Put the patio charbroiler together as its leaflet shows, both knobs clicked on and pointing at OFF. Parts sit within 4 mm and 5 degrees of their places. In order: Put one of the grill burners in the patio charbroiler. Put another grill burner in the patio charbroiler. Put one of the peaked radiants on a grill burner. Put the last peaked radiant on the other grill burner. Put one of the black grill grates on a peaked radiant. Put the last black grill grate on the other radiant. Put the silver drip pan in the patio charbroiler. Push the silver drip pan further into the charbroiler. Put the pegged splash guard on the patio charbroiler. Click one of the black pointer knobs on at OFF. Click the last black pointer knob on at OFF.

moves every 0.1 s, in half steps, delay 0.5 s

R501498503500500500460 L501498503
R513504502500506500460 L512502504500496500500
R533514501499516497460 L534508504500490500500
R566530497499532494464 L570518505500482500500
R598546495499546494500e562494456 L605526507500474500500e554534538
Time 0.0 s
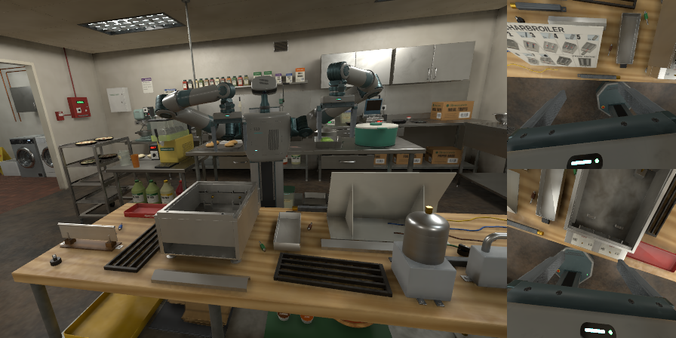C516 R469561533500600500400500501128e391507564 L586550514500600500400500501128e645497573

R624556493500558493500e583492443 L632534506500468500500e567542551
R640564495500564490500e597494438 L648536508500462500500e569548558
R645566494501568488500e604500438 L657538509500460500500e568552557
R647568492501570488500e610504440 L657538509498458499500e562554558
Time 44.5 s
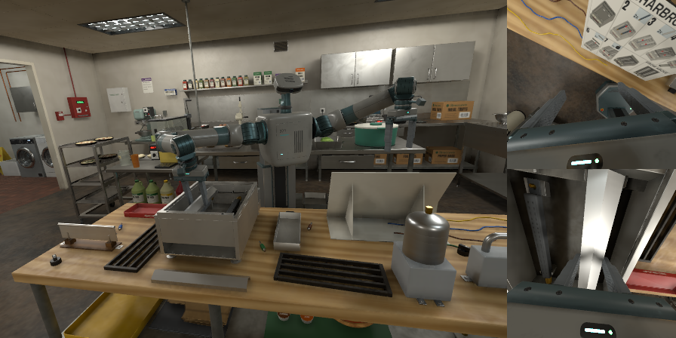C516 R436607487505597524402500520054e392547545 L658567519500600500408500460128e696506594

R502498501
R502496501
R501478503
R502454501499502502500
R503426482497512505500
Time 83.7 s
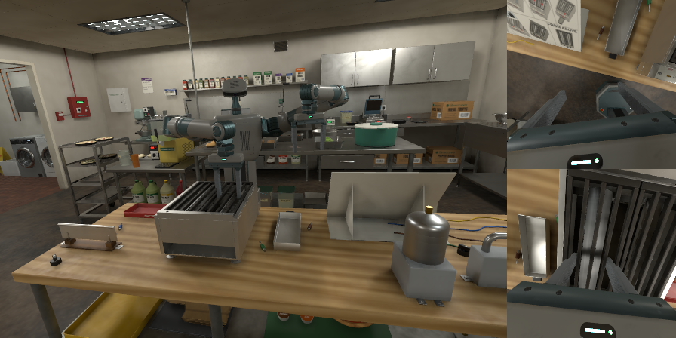C516 R469598480500600500402500520070e406529538 L562568537500600500402500481128e615506603

R498488506500500500511 L486512488500504500484
R497494505 L473530469500508500500
R495474507 L453558438500516500500
R487462508 L437580415500522500500
R458440525 L425598394500526500500e427534391
R423428548 L421604389498528499500e418540387
R387430572 L417606389497528501500e411548387
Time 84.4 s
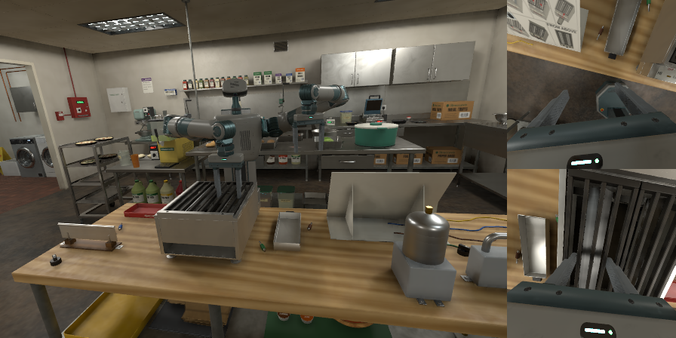C516 R469597480500600500402500520081e406529538 L561569536500600500402500482112e615506603

R366438587 L415604390497528501500e404558389
R356448595500498500500 L417606389497528501500e401566397
R353454595 L422606392497526501500
R353456595 L435602408497522501500
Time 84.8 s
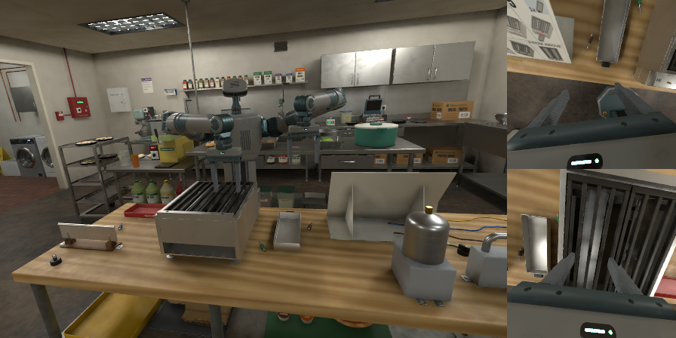C516 R466591482499600500402499520081e404526539 L552582522500600501400500493112e607510590

R352456597 L449594430497518501500
R355456597e366492585 L469578457
R361456596e376498587 L484560477496506499500
R375460586503500499500e394502582 L496536492
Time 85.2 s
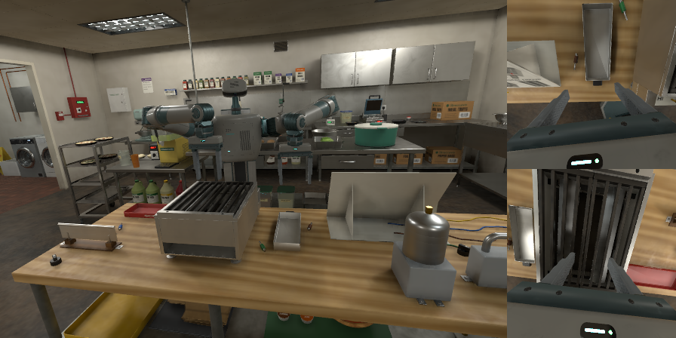C516 R445581495500600498402500520081e380519545 L539599504500600502400500509112e592518572

R393466574e413508573
R418474555e441506554
R443482541
R467490526 L502500501
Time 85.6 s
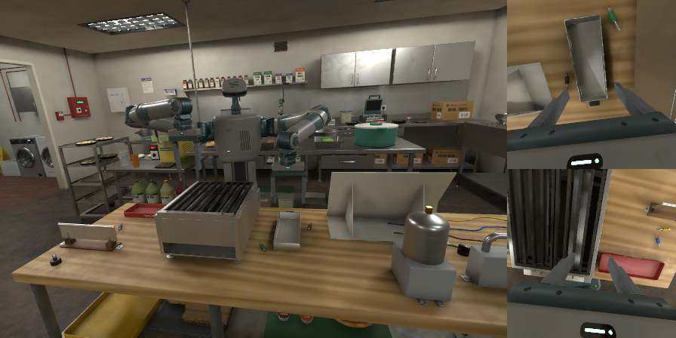C516 R421574509500600498402500519081e355516558 L531615492500600502402500519112e579529561

R485494514
hold
hold
hold
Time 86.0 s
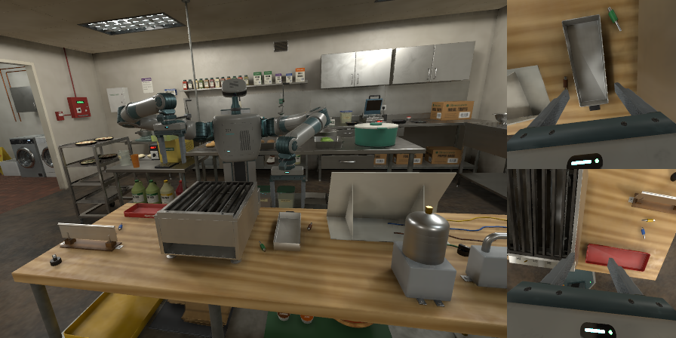C516 R404569520501600499402501519081e339517572 L530618492500600500402500519112e578532559

hold
hold
R503498502
R506498502
hold
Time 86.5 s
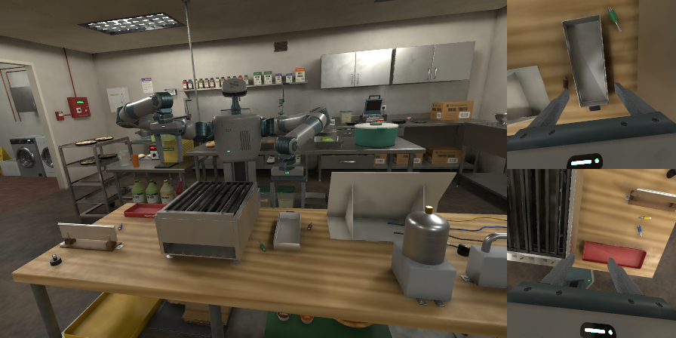C516 R401568522500600499402500519081e336517575 L530618491500600500402500519112e578532559

R503498502
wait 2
L503518502
L504542501
L504570501
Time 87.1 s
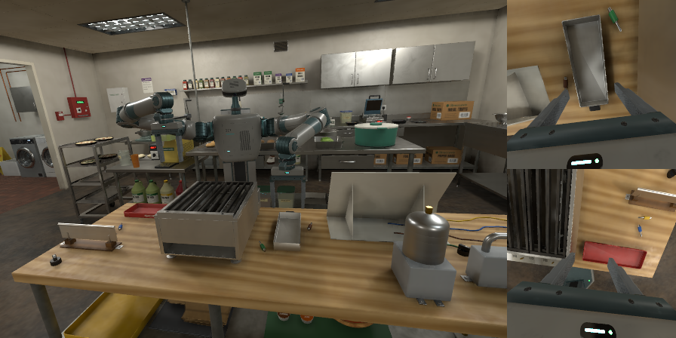C516 R402568522500600500402500519081e336517574 L530618491500600500402500519112e578532559

L503584502
L501582503e490546490
L501572503
L502554501
L501540503
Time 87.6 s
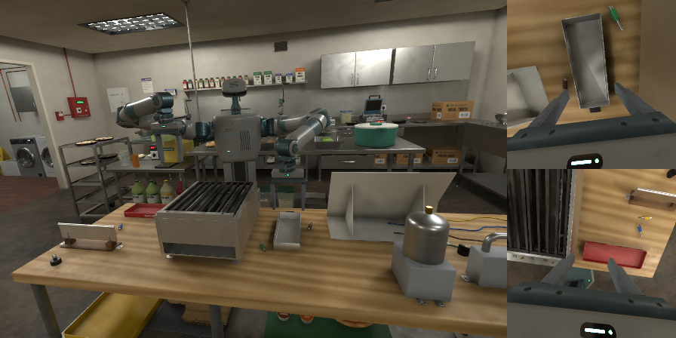C516 R402568522500600499402500519081e336517574 L530622491500600500402500519112e578533559

L502524501
hold
hold
hold
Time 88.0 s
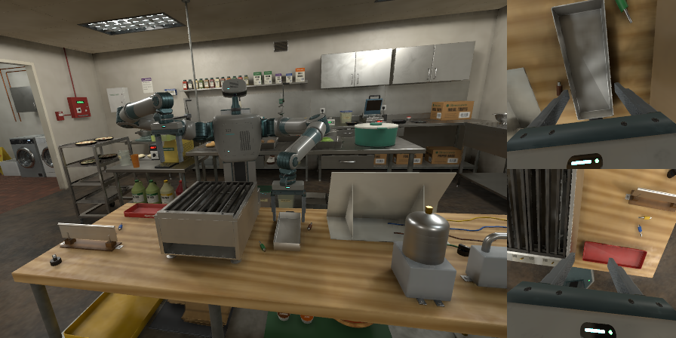C516 R402568522500600500402500519081e336517574 L530635491500600500402500519112e577540558

L501498503499500502460
L501498503500500500460
L501498503500500500460
L501498503500500500490
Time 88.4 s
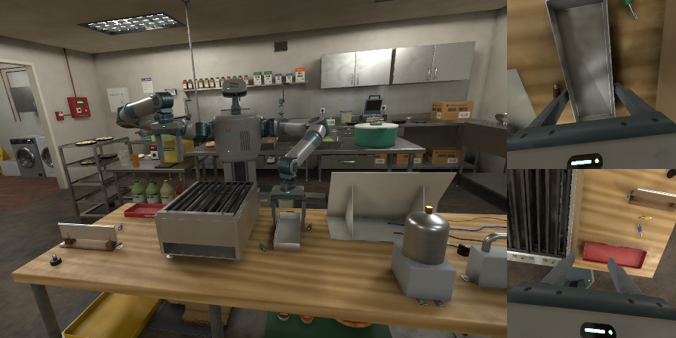C516 R402568522500600499402500519081e336517574 L530639491500600500402500519112e577543557

L501496503500500500490
L502476504500500500490
L502452504
L502420501
L502400501
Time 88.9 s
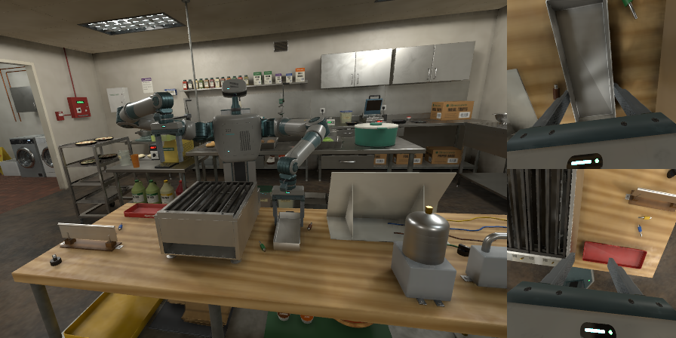C516 R402568522500600499402500519081e336517574 L530639491500600500402500519100e577543557

L500404500
L501424503
L501454503
Le496488499
hold
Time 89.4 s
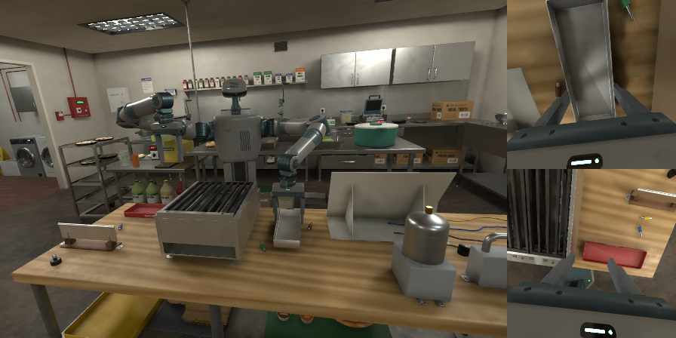C516 R402568522500600500402500519081e336517574 L531634491500600501402500519100e578541558

hold
hold
hold
L493474517
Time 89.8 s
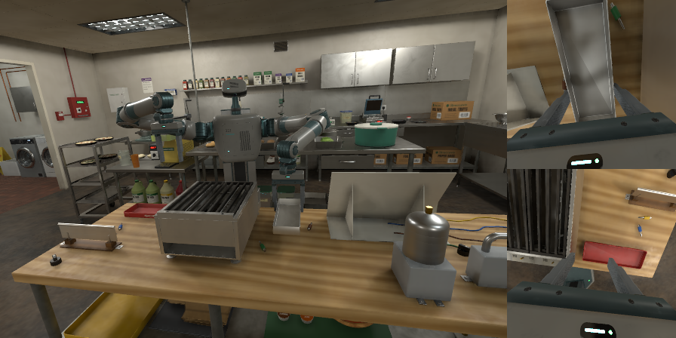C516 R402568522500600499402500519081e336517574 L531622491500600500402500519100e579534559

L484452533497500501500
L470418557
L460392575e516430526
L452374591e513416531
L448366600e509414533
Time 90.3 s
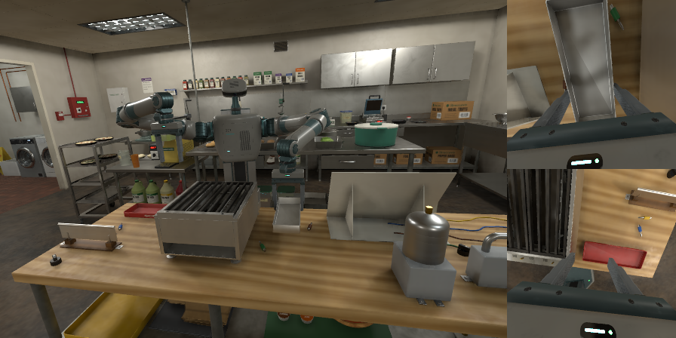C516 R402568522500600500402500519081e336517574 L531621491500600501402500519100e578533559

L440376612e506418533
L434394623e503428531
L427426637e496438527
L422454648e491448520
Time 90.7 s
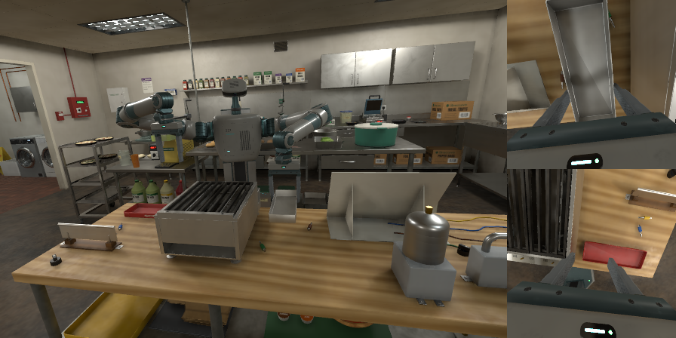C516 R402568522500600500402500519081e336517574 L527611498500600499402500519100e581526562

L417478654e478454511
L415490658e469458506
L414496659502502501500e458458500
L414498659e445456496
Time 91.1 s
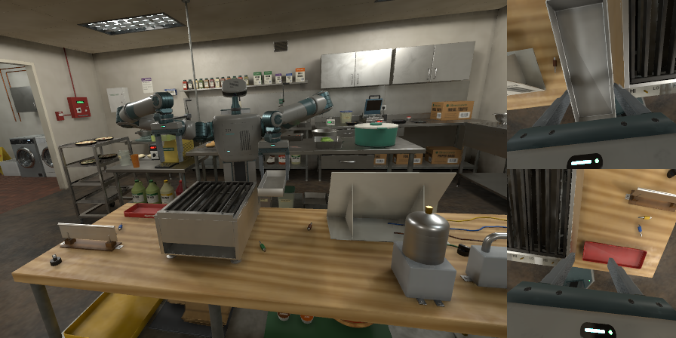C516 R402568522500600500402500519081e336517574 L517591515500600499402501519100e583512568

L414500659e431454491
L417508659e416456488
L417530654e400466479
L423556646e382480470
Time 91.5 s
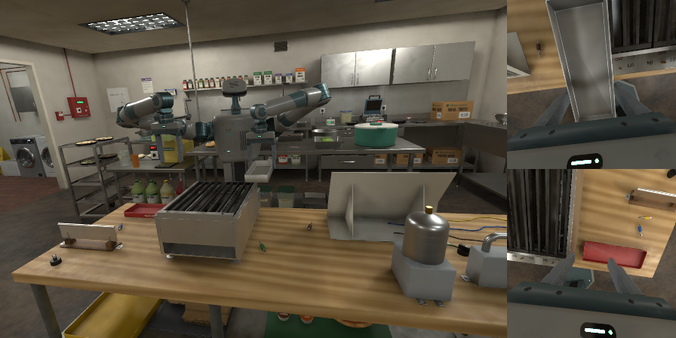C516 R402568522500600500402500519081e336517574 L504586539500600499402501519100e581503571

L429584631e368500459
L440608614e361524452
L459632581e375558442
L477646547e398588439
